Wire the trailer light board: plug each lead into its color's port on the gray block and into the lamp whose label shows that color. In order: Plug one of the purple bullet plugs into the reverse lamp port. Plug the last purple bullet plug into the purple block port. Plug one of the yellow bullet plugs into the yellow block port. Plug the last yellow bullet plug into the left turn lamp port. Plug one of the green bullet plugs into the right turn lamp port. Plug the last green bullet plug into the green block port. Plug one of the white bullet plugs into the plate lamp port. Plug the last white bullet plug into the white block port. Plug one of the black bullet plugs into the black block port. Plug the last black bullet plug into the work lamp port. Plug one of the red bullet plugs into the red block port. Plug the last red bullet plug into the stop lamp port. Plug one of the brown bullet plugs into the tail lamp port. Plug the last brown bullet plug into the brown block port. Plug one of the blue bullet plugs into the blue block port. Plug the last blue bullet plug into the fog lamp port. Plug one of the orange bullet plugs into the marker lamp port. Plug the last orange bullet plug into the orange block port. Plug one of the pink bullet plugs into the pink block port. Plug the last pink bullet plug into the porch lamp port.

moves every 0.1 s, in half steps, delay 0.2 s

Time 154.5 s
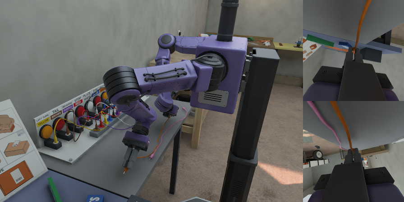C523 R535645552530566569411493546008e524549574 L482640430472566431594506468009e482552405

R459434516482514524500 L476428616530488501500
R454438520480514525500 L475436619532488500500e490466536
R450442521480516525500 L474442622532486500500e489472538
R449446524480516525500 L472446622532486500500e489476538
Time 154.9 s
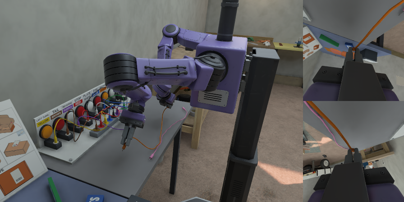C523 R529634554525578558417486555008e531538586 L477628449476578442596512477009e480543409

R447448523479516523500 L470448623533486502500e489476549
R444454526480514525500 L469452626533486502500e488484547
R442456529482514524500 L469456626533486502500e489490549
R441460529482514524500 L469460626532488500500e489496549
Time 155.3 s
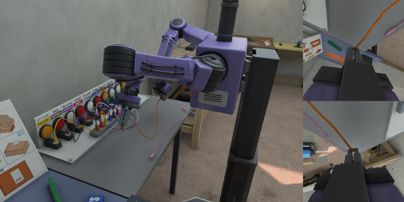C523 R520625558518587545425482564008e541533598 L473619470480587455598516488009e478539417

R441462529482516524500 L469464626532488500500e490500551
R439466530480516525500 L467466626533488502500
R439470532480516525500 L465470627533486502500
R438472533480514525500 L465472627533486502500e493510560
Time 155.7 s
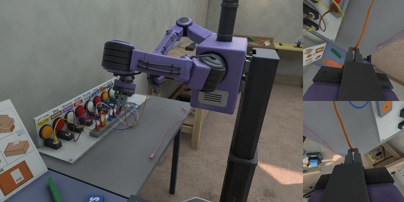C523 R510618563509594534434480572008e551532606 L467612492482594471598518498009e476539427

R438476533480514525500 L465474627535486502500e495512560
R436480533480514527500 L465478627535486502500e497516563
R434482534480516527500 L465480627535486502500e498520563
R436486533480514527500 L465486627533486502500e501522570
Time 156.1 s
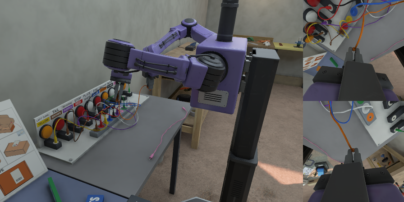C523 R499614569497598522444480580008e558534612 L462607513483598488598518510009e476540437

R436492533480514525500 L466488629533488502500e504528567
R436498533480514525500 L466492629533488502500e508526572
R436506535480516525500 L466496629533486502500e513528572
R436514535480516527500 L464504628533486502500e517530577
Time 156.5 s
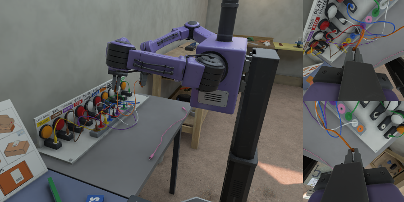C523 R488612574484598511453483587008e563538615 L456604535484599505597515521009e476544449

R442526533480516527500 L463512626534486504500e521534576
R449540530480514527500 L463524626534486504500e527542580
R460552524480514525500 L465536621534486504500e530546578
R473562519480514525500e512532508 L468560611533486502500e534556572
